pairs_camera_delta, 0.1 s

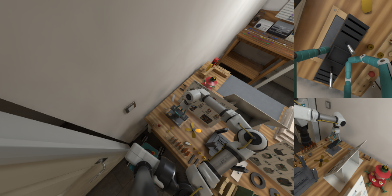R 305 143 941, -7 55 83, -73 54 -41, 40, tips 0 -42 198, 5 18 195, -4 18 194. Base. Camera 1024, 0 -47 -88

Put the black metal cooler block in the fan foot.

position x=+0 y=+0 z=+1 rotation rx=+0.0 ry=+0.2 rz=+0.5 grip=-19 thumb thumb_x=+0 thumb_y=+10 thumb_z=-1 index index_x=+12 index_y=+1 index_z=+1 middle middle_x=-12 middle_y=+1 middle_z=+1 | base forward=+0 left=+0 turn_left=+0.0
